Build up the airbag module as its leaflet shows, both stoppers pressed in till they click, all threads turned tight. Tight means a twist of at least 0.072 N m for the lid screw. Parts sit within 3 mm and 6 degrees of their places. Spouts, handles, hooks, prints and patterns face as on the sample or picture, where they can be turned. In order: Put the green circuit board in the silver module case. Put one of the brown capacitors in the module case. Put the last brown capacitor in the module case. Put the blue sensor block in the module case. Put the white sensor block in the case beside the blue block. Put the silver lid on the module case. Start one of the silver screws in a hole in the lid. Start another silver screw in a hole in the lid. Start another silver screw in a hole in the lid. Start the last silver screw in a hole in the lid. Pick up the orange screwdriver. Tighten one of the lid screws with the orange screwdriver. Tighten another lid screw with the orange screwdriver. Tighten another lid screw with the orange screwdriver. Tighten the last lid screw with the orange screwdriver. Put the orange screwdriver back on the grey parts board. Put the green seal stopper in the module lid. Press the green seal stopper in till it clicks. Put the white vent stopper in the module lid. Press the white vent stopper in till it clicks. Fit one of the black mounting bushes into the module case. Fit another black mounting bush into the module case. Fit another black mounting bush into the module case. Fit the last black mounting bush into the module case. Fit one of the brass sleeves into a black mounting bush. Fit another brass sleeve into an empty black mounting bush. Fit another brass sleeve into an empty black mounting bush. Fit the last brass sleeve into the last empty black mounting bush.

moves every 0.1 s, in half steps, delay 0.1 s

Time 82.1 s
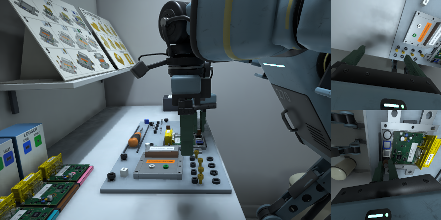C513 R526566445500600500402500480015e535488518 L507541359499600500508500600110e558494300

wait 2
R500502500
R501504502500502500500
R501508502
R498510501
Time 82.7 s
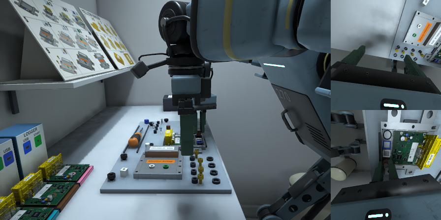C513 R526566445500600500402500481015e535488518 L507541359499600500508500600110e558494300

R498510501
R500508500
R502508499
R500508500
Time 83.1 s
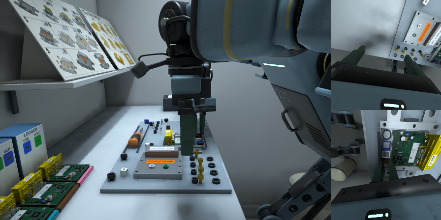C513 R526568446500600500402500481015e535489518 L507541359499600500508500600110e558494300

R501506502
hold
R500502500
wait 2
R500502500500500500510
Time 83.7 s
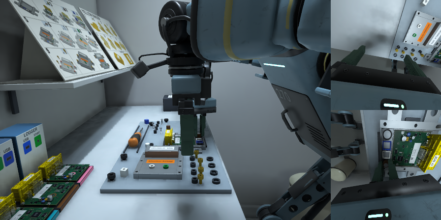C513 R526569446500600500402500481015e534490518 L507541359499600500508500600110e558494300

hold
hold
hold
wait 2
R500480500
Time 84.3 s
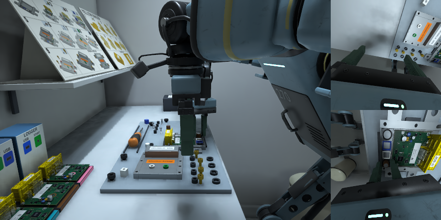C513 R526570446500600500402500481025e534490518 L507541359499600500508500600110e558494300

R495462504500502500504
R481452522500506500500e515472522
R463452544500510500500e521474539
R449464562502514499500e523482545
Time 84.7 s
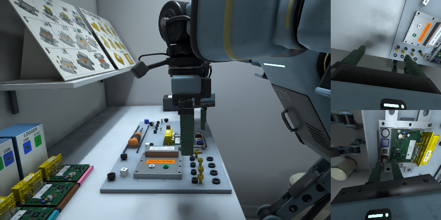C513 R525563448500600500401500483029e536486520 L507541359499600500508500600110e558494300

R441484571502518499500
R440498574500520500500
R439504572500518500500
R445510565500516500500
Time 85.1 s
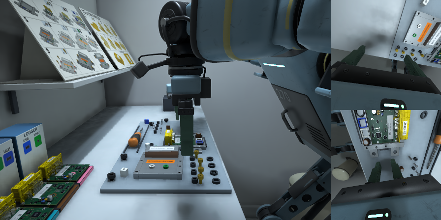C513 R512558462500600500400500496029e541485531 L507541359499600500508500600110e558494300

R456512555500514500500
R470514539503510501500
R479516525503506501500
R488514513
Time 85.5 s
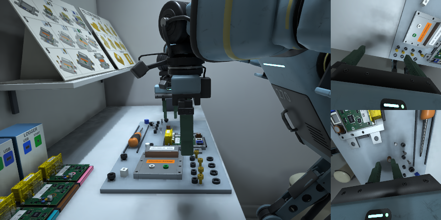C513 R502560474500600501400500506029e543488536 L507541359499600500508500600110e558494300

R494512507
hold
hold
hold
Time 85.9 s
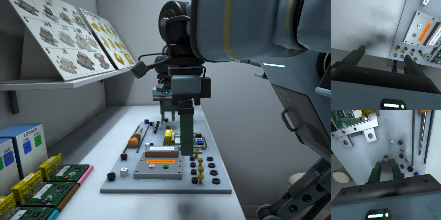C513 R500563476500600501400500507029e543490537 L507541359499600500508500600110e558494300

hold
hold
R500512500
R499524498
R500530500
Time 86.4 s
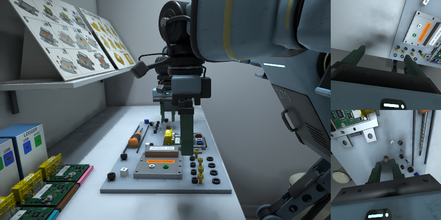C513 R500564476500600501400500507029e543490537 L507541359499600500508500600110e558494300

R500528500
R500520500e497506497
R502512499e500500500
R500506500e500500500
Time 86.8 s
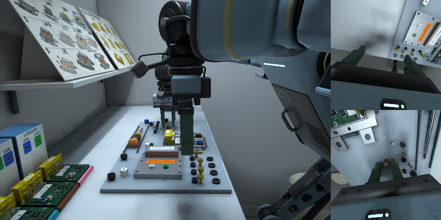C513 R500569475500600501400500507029e542493536 L507541359499600500508500600110e558494300

hold
hold
R500498500500500500472
hold
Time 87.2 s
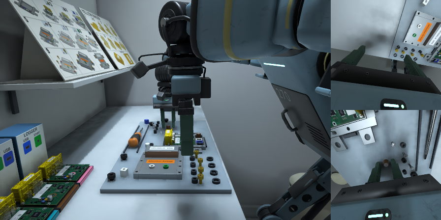C513 R500570475500600501400500507028e542493536 L507541359499600500508500600110e558494300

R500500500
hold
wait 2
R501482497
R504462492
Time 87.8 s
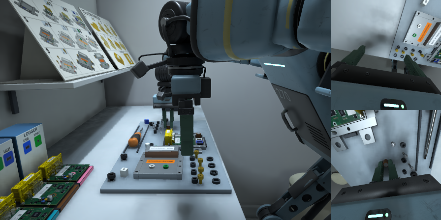C513 R500570475500600501400500507014e542493536 L507541359499600500508500600110e558494300

R513448472
R525446448
R535462427e488468462
R539478417
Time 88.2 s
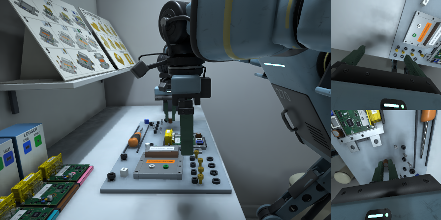C513 R503560469500600501400500507014e541488534 L507541359499600500508500600110e558494300

R544492413499500498500
R544496413
R544502411
R544506411498500501500e481494432
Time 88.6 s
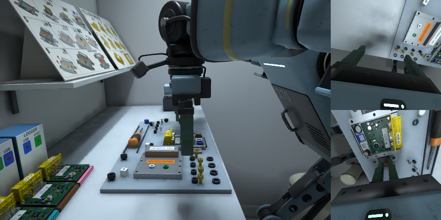C513 R512557453500600501400500507014e537484521 L507541359499600500508500600110e558494300

R541512416e484494429
R538518426
R528528445
R518532463
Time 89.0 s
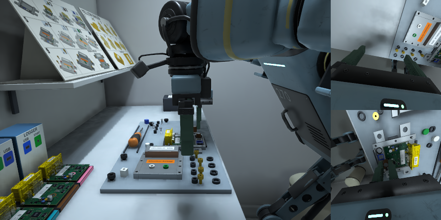C513 R522560433500600501400500507014e533484506 L507541359499600500508500600110e558494300

R507526485
R502516495
R500508500
hold
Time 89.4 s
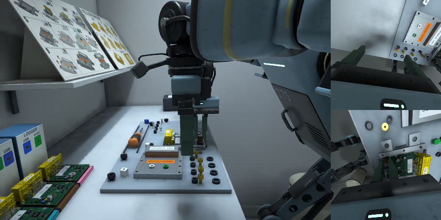C513 R525565428500600501400500507014e532487501 L507541359499600500508500600110e558494300

hold
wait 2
R500502500
R501506502
R501508502
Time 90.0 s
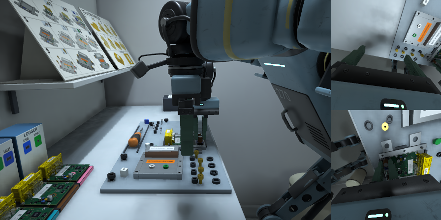C513 R525566428500600501400500507014e532487501 L507541359499600500508500600110e558494300

R501508502
R500510500
R500510500
R500508500
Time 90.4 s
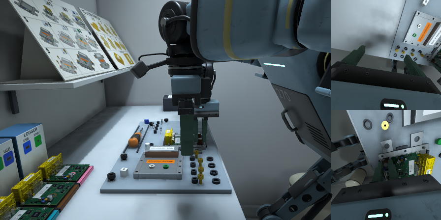C513 R525568429500600501400500507014e532488501 L507541359499600500508500600110e558494300

R500508500
R500506500
hold
hold
R500502500500500500510
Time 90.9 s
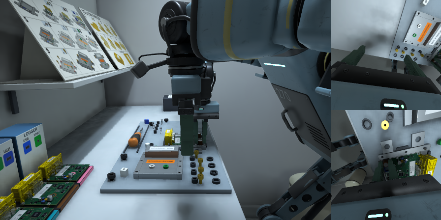C513 R525569429500600501400500507014e532489501 L507541359499600500508500600110e558494300

hold
hold
hold
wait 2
R500480500
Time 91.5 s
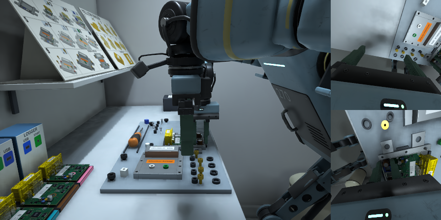C513 R525569429500600501400500507024e531489501 L507541359499600500508500600110e558494300

R496458506500500500503
R482444526500494500500
R468444551500488500500
R456462570500484500500
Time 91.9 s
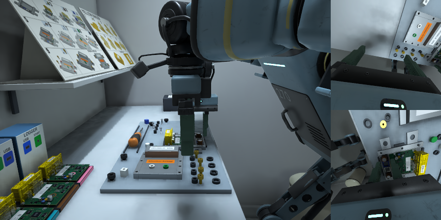C513 R523562431500600501400499505027e533486504 L507541359499600500508500600110e558494300

R449482581502480499500e516498565
R445492587502478499500e518502564
R442494586500478500500
R443496588500478500500
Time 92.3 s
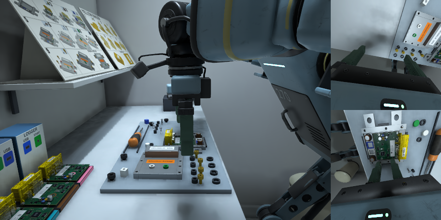C513 R514556445500600501400500493027e536484519 L507541359499600500508500600110e558494300

R445498587502478499500
R445502587502478499500
R444504585501478502500
R445504587501478502500
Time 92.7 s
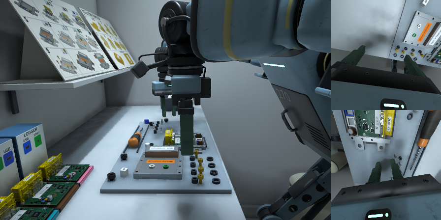C513 R501555464500600501403500476027e540488530 L507541359499600500508500600110e558494300

R445504587502480499500e512512526
R445508587502480499500e510510520
R448508584500478500500e506514517
R455510573500478500500
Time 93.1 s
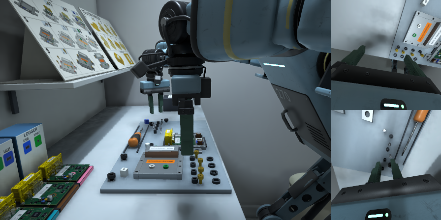C513 R488556483500600501408500461027e543491537 L507541359499600500508500600110e558494300

R460514560501482502500
R471518543501488502500
R482522530
R489522517
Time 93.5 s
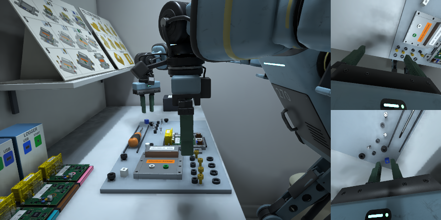C513 R478559498500600500415500448027e543495539 L507541359499600500508500600110e558494300

R496516506
R498508501
hold
hold
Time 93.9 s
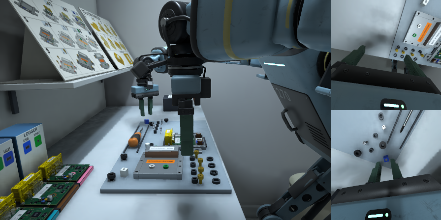C513 R476563501500600500415500447027e543497539 L507541359499600500508500600110e558494300

hold
hold
R499512498500498500500
R499524498
R499528498
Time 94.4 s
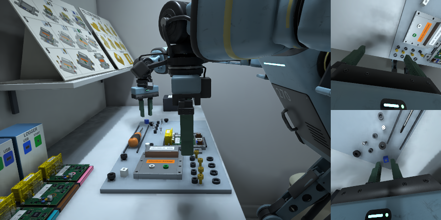C513 R476564501500600500415500447027e542498539 L507541359499600500508500600110e558494300

R500526500
R500520500
R500512500
hold
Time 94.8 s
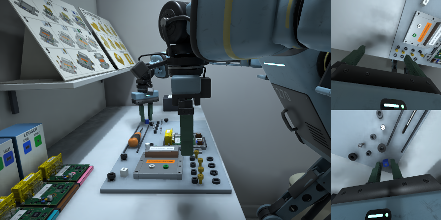C513 R476569500500600500415500447027e542500538 L507541359499600500508500600110e558494300

R500502500
R500500500500500500473
hold
R500500500
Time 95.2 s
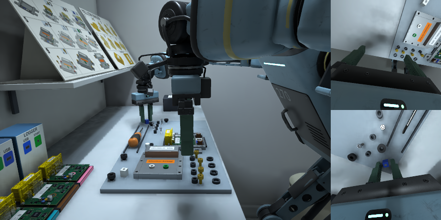C513 R476570500500600500415500447019e542501538 L507541359499600500508500600110e558494300

hold
hold
hold
R500480500
R503460497
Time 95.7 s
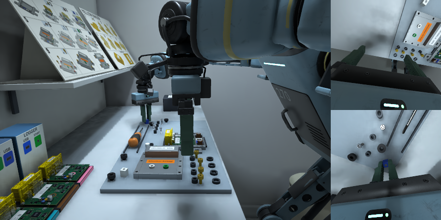C513 R476569500500600501415500447014e542501538 L507541359499600500508500600110e558494300

R518448474500506500500
R536450448500514500500e504462499 Le500502500
R548464429500518500500e502464493
R555482419499522498500
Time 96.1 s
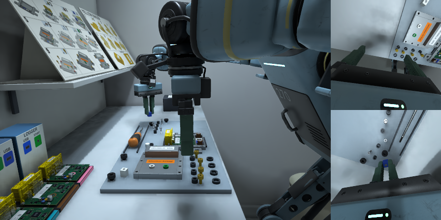C513 R482559493499600501412500453014e543495539 L507541359499600500508500600110e558494300

R557492419500524500500
R559494418500524500500
R558494416498522501500
R558496416497522499500e489480470
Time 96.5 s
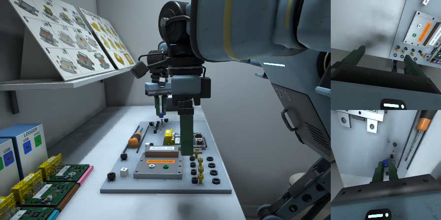C513 R493557477499600501406500467014e542490536 L507541359499600500508500600110e558494300

R558500416499522498500
R559500418499522498500
R559502418500522500500
R559506418500524500500
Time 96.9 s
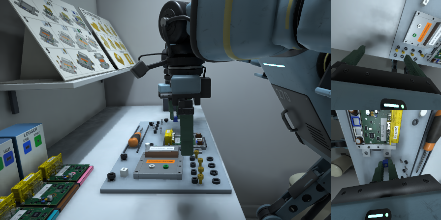C513 R508557457500600501401500485014e539487527 L507541359499600500508500600110e558494300

R557506419498524501500
R554506422498522501500e485490442
R543508439499518498500e489488449
R531512458499514498500e492496462
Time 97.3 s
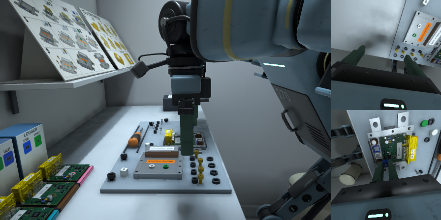C513 R521559440499600501400499502014e535484515 L507541359499600500508500600110e558494300

R521524471498508501500
R515532477
R508528488
R503518497
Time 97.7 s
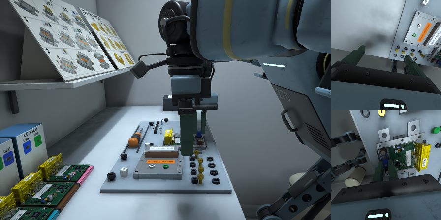C513 R525564434500600501400500507014e533486508 L507541359499600500508500600110e558494300

R500510500
hold
R500500500
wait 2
R500502500
R500506500
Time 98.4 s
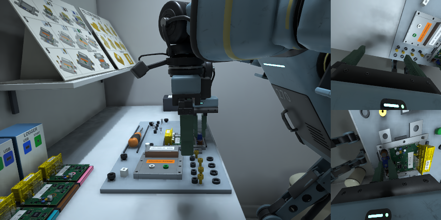C513 R525566434500600500400499507014e533487507 L507541359499600500508500600110e558494300

R500508500
R500508500
R500510500
R500510500
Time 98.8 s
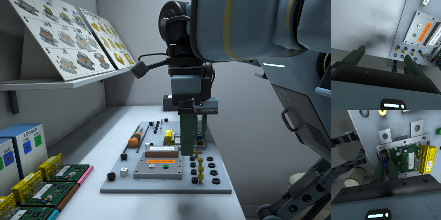C513 R525567434500600500400500507014e532488507 L507541359499600500508500600110e558494300

R500508500
R500510500
R500508500
hold
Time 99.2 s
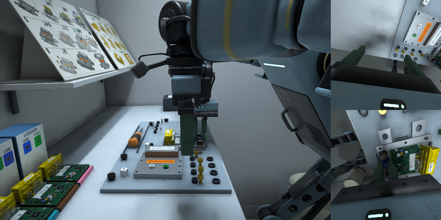C513 R525569434499600500400499507014e532489506 L507541359499600500508500600110e558494300

hold
R500500500
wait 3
R500500500500500500510
R500500500500500500509
hold
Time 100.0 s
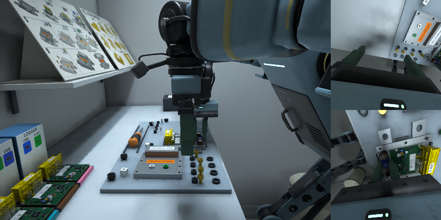C513 R525569434499600500400499507024e532489506 L507541359499600500508500600110e558494300

hold
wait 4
R500478500 L483504513500502500460
R500454504502500499505 L464510529500506500460
R497432520 L442516545500510500460
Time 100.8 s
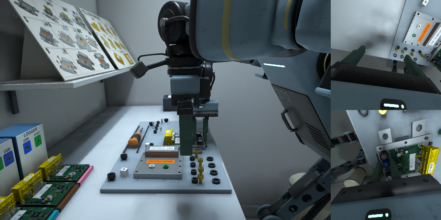C513 R526568434499600500400499507023e532488507 L506541360499600500508500600103e557494301

R496424542 L427520555500514500460
R496440570 L421522562500514500460
R494466592e536482589 L421522562500514500461e434498570
R494482603e540492594 L421522562501514502500e443498577
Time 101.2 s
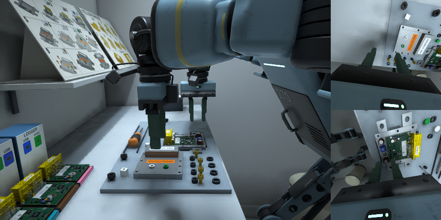C513 R525554441499600501400499507028e537481517 L493545369500600500516500599053e542494313

R493490607e546498594 L422526559501514502500
R493496607 L434534551501512502500
R493498607 L446544539501508502500
R495500607 L468552523501506502500
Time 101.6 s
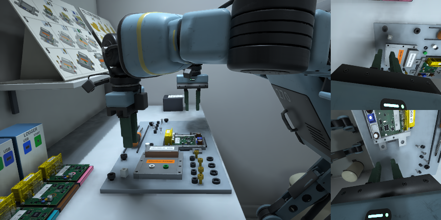C513 R523550466500600501400500507028e546481538 L474551383500600500527500596021e530496329

R495502607 L486554509
R495504607e564518568 L496540501
R495506607e566518561 L500524500
R493506607e565520555 L500510500
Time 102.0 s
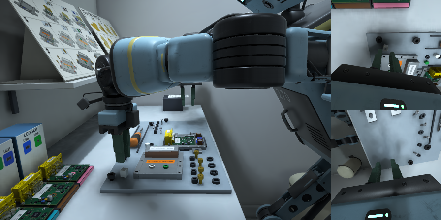C513 R522550487500600500400500507028e560485556 L470561386499600500530500595021e527501334

R494510605e563522547
R495512589
R496516570
R498516541
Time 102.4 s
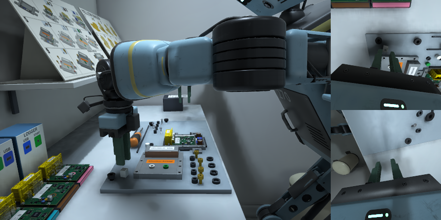C513 R520553512500600500400500507028e573490567 L470563387499600500530500595021e527502334

R499514515
R499508503
hold
hold
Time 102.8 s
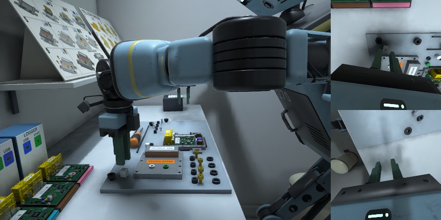C513 R519555517500600500400500507028e576493569 L470563386499600500530500595021e527502334

L500512500
L499524498
L499530498
L500528500
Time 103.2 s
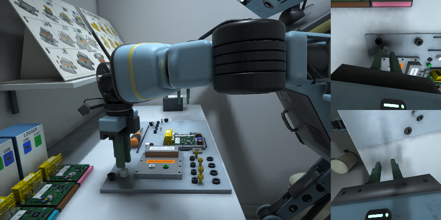C513 R519555517500600500400500507028e576493568 L470566386499600500530500595021e527503334

L500520500
L500512500e499498503
hold
hold
